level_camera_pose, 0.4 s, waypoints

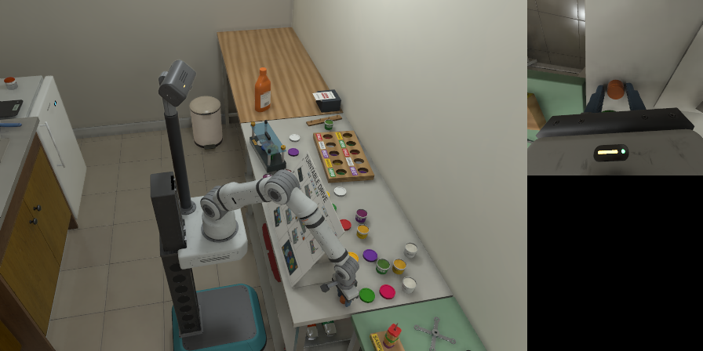R 334 1444 871, 11 99 4, -44 1 90, 40. Base. Camera 1462, 1 67 74, 100 -1 0
R584861468511599504456501590040 B500500500

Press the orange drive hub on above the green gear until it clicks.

R584861468512599505456501590017
